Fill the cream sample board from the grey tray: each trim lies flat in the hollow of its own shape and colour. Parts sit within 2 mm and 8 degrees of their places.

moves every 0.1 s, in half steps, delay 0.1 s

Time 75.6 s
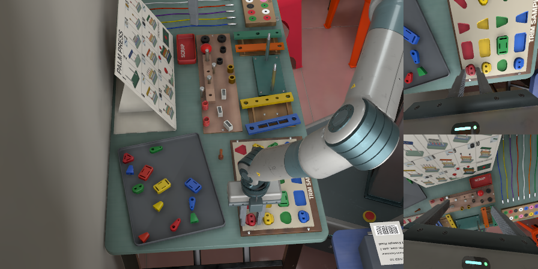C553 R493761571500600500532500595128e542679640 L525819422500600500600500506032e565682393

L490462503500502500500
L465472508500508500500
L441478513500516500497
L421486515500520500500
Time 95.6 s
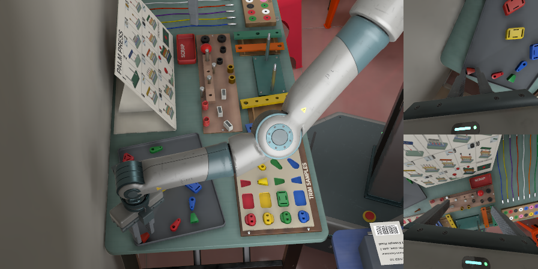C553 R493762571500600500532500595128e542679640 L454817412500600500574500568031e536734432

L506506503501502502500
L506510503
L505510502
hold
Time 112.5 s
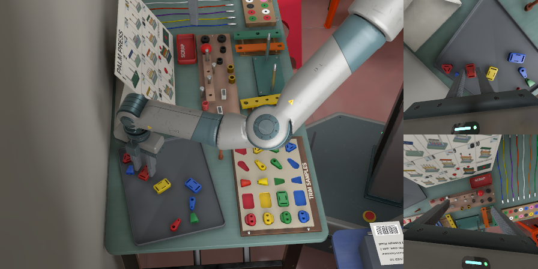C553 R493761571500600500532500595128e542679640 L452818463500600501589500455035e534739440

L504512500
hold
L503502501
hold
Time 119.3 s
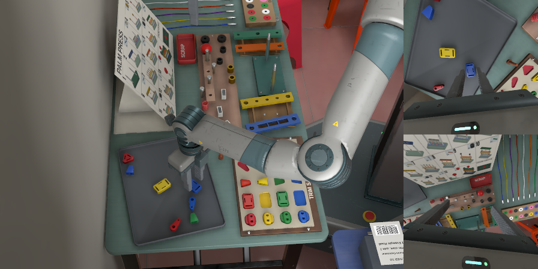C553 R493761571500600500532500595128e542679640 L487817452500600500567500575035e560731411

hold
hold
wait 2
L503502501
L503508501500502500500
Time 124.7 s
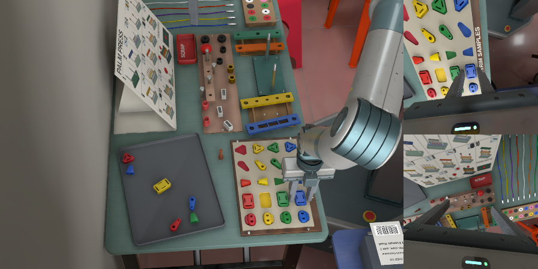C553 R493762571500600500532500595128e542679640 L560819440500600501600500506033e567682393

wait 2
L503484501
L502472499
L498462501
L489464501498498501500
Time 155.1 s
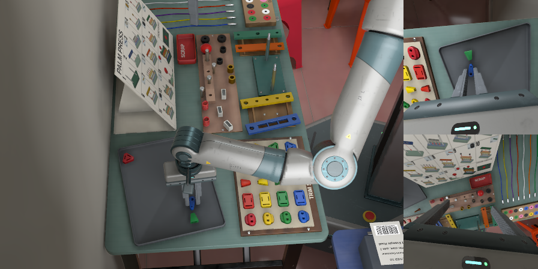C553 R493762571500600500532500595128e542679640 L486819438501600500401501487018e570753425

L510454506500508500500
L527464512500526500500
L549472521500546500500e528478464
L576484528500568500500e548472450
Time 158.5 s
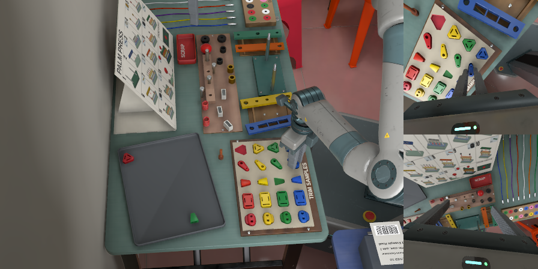C553 R493761571500600500532500595128e542679640 L559818468500600500568500574018e594723396

L503504501
L503502501500500500510
L503500501500500500505
hold
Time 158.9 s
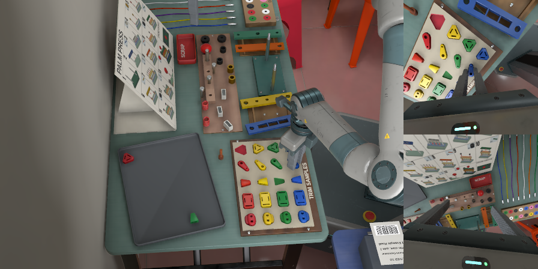C553 R493761571500600500532500595128e542679640 L559819468499600500568500574022e594724396

L503498501
hold
hold
L503476501
L503456501
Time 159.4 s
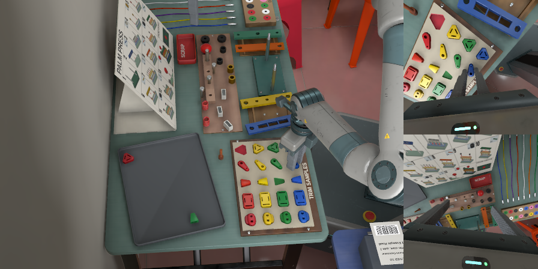C553 R493762571500600500532500595128e542679640 L559819468500600500568500574023e594724396

L500442500
L492442502500498500500
L469454502499490498500
L437466506500482500515
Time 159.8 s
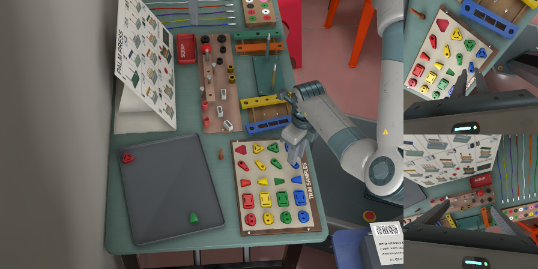C553 R493761571500600500532500595128e542679640 L559811469500600500567500574023e591718394

L397480508500470500500
L365490510500460500500
L344494513500454500500
L333496514500452500500
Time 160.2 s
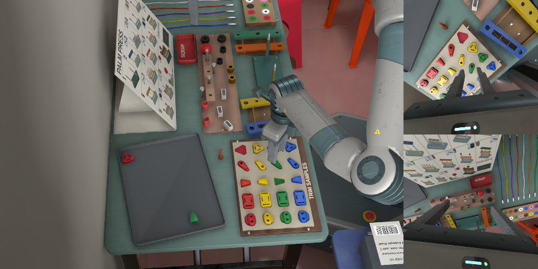C553 R493761571500600500532500595128e542679640 L542808469500600500554500584038e585722397

L332496515500452500500e429592577
L332496515498452501500
L332496515499452503500
L330496516499452503500
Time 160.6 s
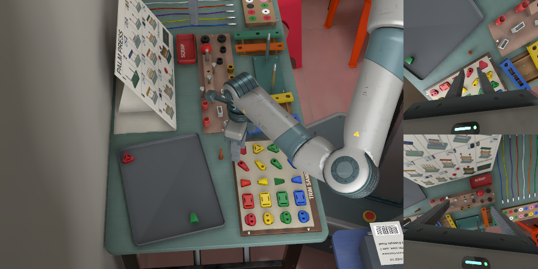C553 R493761571500600500532500595128e542679640 L515808471501600500530500595038e574736408

L331496513499452503500
L331496513499452503500
L330496512499450503500
L331496513499450503500
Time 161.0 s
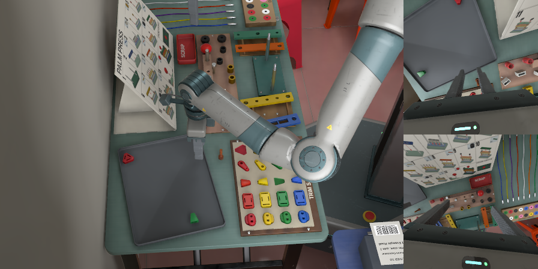C553 R493762571500600500532500595128e542679640 L488808473501600500503500600038e559745423

L330498512499450503500
L332498512498452501500
L341502512497454502500
L356508510497460502500
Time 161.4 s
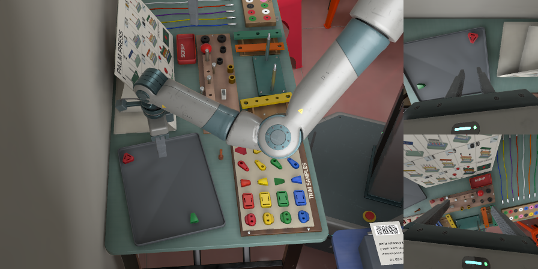C553 R493761571500600500532500595128e542679640 L460808475501600501476499597038e541746440

L385518508498466504500
L414526503498474504500
L447534500
L472536500498492504500
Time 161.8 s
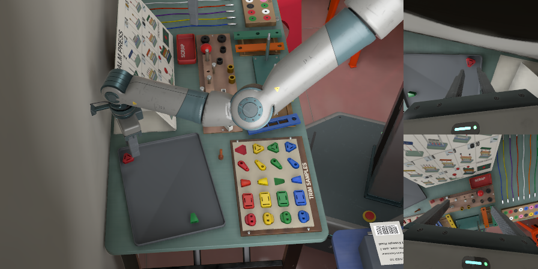C553 R493762571500600500532500595128e542679640 L441811477502600501459500591038e525740457

L490534499
L499528498
L502518499
hold
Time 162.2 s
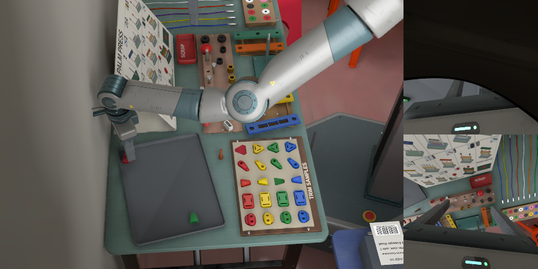C553 R493761571500600500532500595128e542679640 L439816477501600500457500590038e523739463

hold
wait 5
L504496500
hold
hold
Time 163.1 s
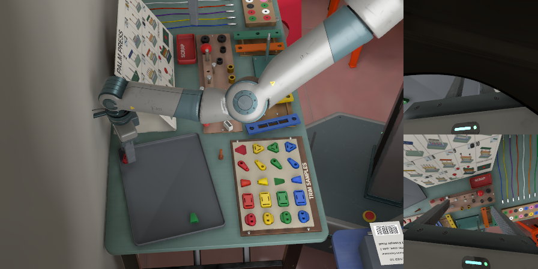C553 R493762571500600500532500595128e542679640 L439817477500600500457500590038e523740463

hold
L503502501
L503508501498498501500
L503512501
L503512501
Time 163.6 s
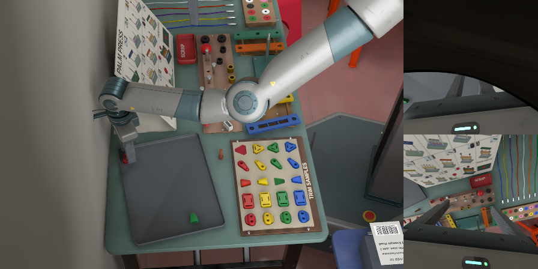C553 R493761571500600500532500595128e542679640 L439818477500600500457500590038e523740463

hold
hold
hold
hold
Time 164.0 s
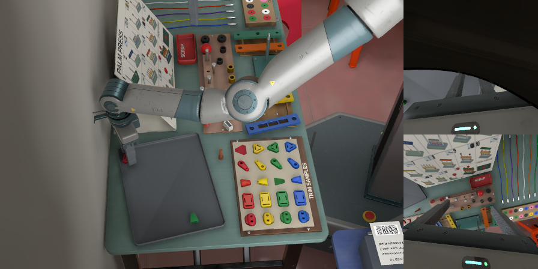C553 R493761571500600500532500595128e542679640 L439820477500600499456501590038e523740464

L504496502501500502488
hold
hold
L503496501500500500500
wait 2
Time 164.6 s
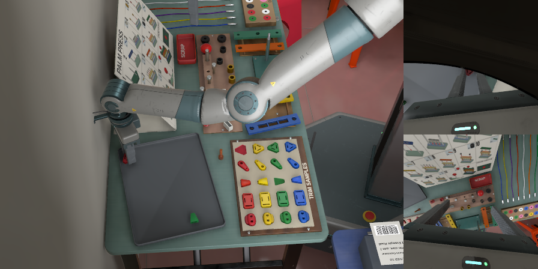C553 R493761571500600500532500595128e542679640 L439820477499600500456500590030e523740463

hold
L503468501
L503438501
L504420500
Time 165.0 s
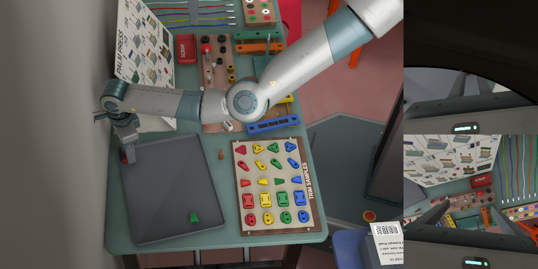C553 R493762571500600500532500595128e542679640 L439819477500600499456500590030e523740463

L510420501500502500500
L533436502500510500500
L560452505500518500500
L601472507502530499500
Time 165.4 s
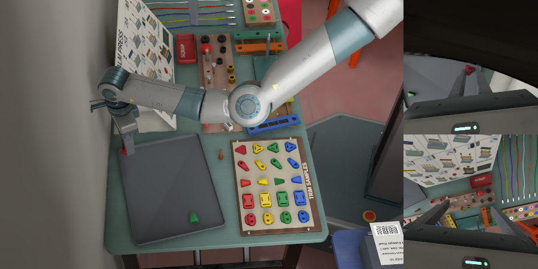C553 R493761571500600500532500595128e542679640 L440807477499600499457500590030e524739458

L631486508501540497500
L655494509501548497500e594534403
L664498510501550497500
L670498512501552497500
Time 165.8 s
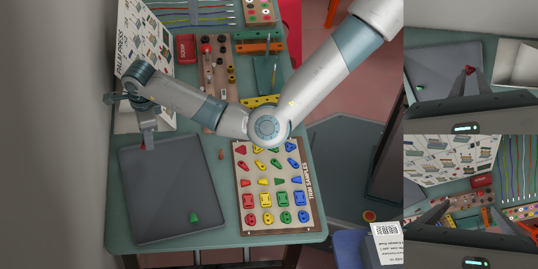C553 R493761571500600500532500595128e542679640 L457804478498600499475500597030e537745445

L673498513501552497500
L673498513501552497500
L672500511501554497500
L669500510501552497500
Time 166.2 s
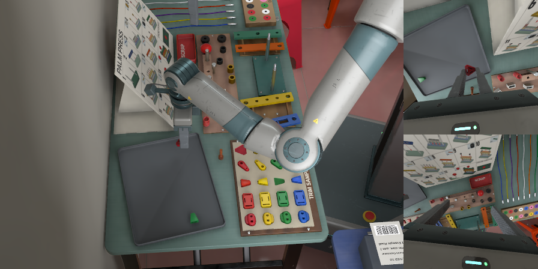C553 R493761571500600500532500595128e542679640 L484804479498600499503501600030e553747429

L664502510501552497500
L651508511501546497500
L634516509501542497500
L603528508501532497500
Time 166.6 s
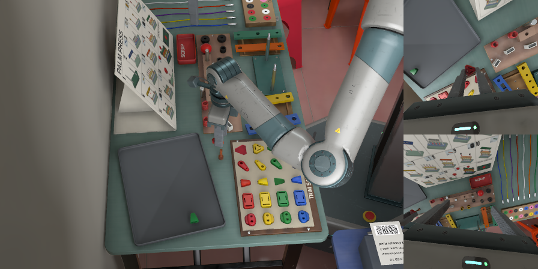C553 R493761571500600500532500595128e542679640 L509805481498600500531501595030e566743417

L575538506501522497500
L544544505
L523546503500506500500
L510540501
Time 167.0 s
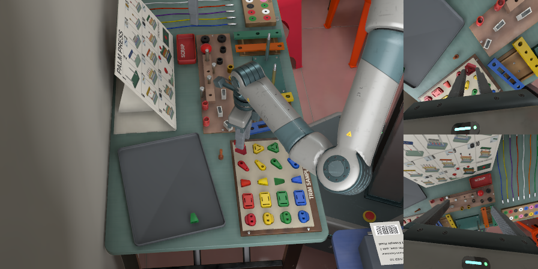C553 R493761571500600500532500595128e542679640 L523810482499600500544500590030e573742413

L504532500
L503518501
L503510501
hold
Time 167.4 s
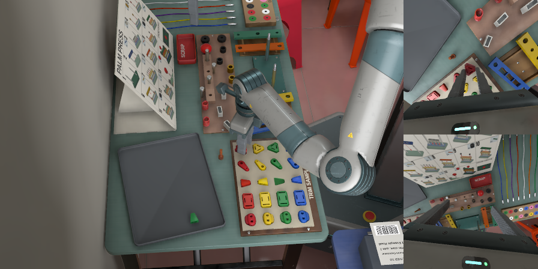C553 R493762571500600500532500595128e542679640 L524816482499600500545500589030e575744413

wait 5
L501498502
hold
hold
L501500502
L501502502
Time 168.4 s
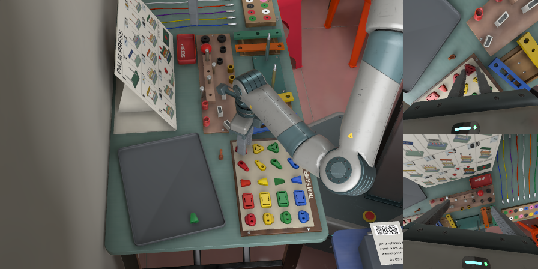C553 R493761571500600500532500595128e542679640 L524817482499600500545500589030e575744414

L501506502
L501508502
L501510502
hold
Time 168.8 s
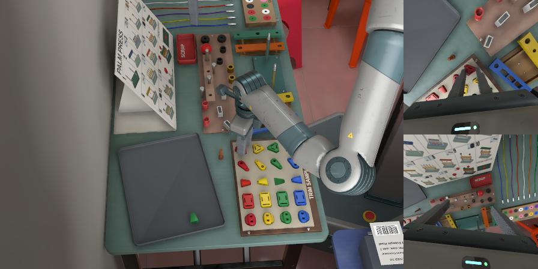C553 R493761571500600500532500595128e542679640 L523818482499600500545500589030e575745414

L502504499
L502504499499500498510
L503504501499500498504
L501500502
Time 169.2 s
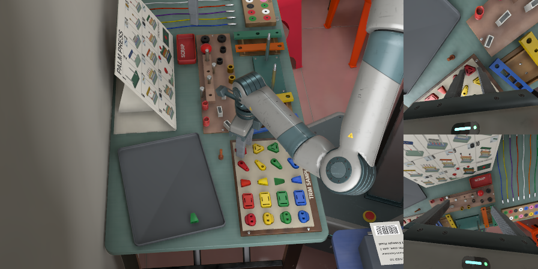C553 R493762571500600500532500595128e542679640 L523819482500600500545500589040e575745414

hold
hold
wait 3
L503476501
L503454501
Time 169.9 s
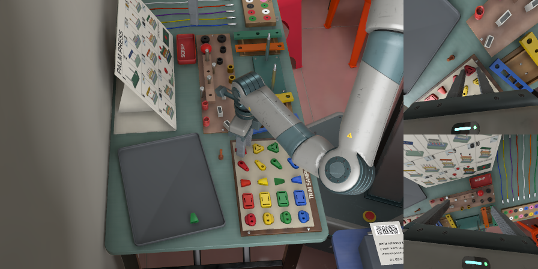C553 R493761571500600500532500595128e542679640 L523819482500600500545500589034e575745415

L502442499
L496442493500498500500
L482454473500490500500
L464466445500480500500
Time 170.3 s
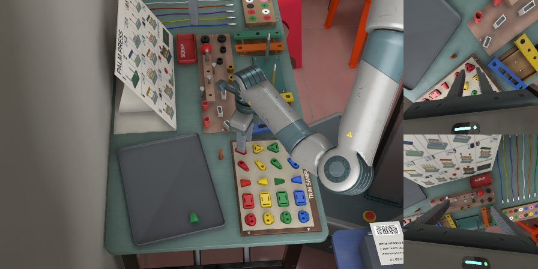C553 R493761571500600500532500595128e542679640 L523812482500600500545500589034e573742413

L444480410500468500500
L427490383500458500500e507452464
L414494365500452500500e507454468
L407496357500448500500
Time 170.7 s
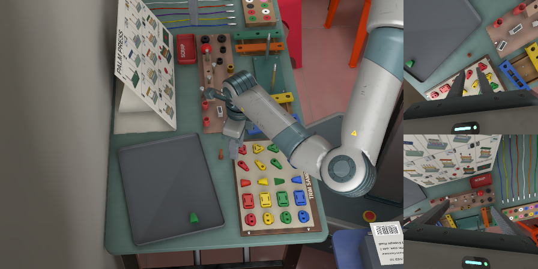C553 R493761571500600500532500595128e542679640 L516808470500600500532500595034e573735408

L407496355498448501500
L407496355498448501500
L413502363499450503500
L422508374499456503500
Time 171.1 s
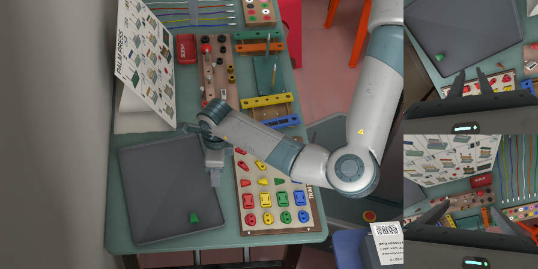C553 R493762571500600500532500595128e542679640 L500808447501600500504500600034e573729404

L437518398497464502500
L454526423497474502500
L471532452497482502500
L485534474
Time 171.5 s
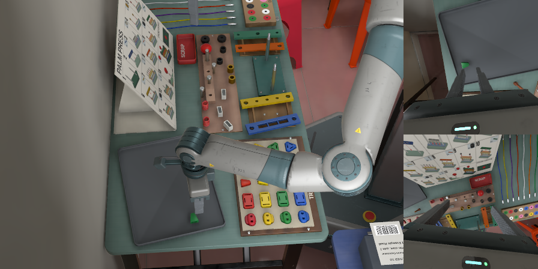C553 R493761571500600500532500595128e542679640 L489810429500600501482500598034e570729405

L495532491
L501526497
L502516499
L503508501500500500500
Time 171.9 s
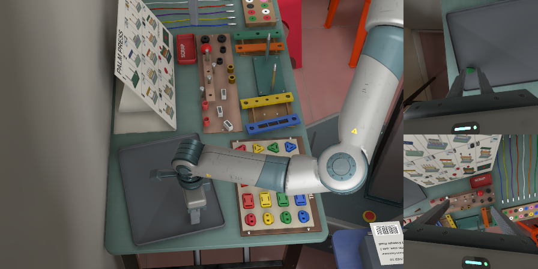C553 R493761571500600500532500595128e542679640 L487816426500600500478500598034e569732408

hold
hold
hold
L502504503
L502510503
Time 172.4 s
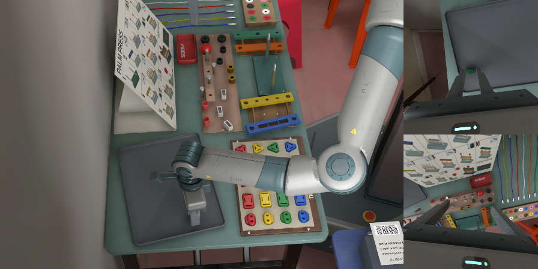C553 R493761571500600500532500595128e542679640 L487817426500600500478500598034e569733408

L502512503
L503512501
hold
hold
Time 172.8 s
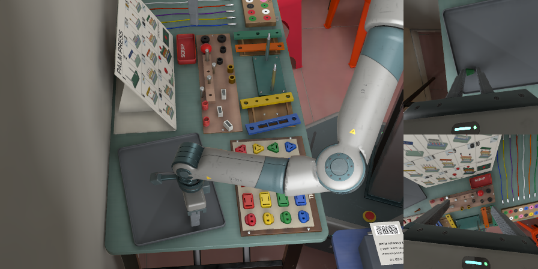C553 R493761571500600500532500595128e542679640 L487819426500600500478500598034e569734409

hold
L503498501498500501487
hold
hold
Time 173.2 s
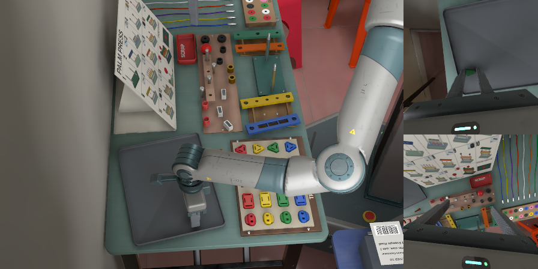C553 R493761571500600500532500595128e542679640 L487820426500600500478500598031e569734409

hold
hold
hold
L503480501
L503464501
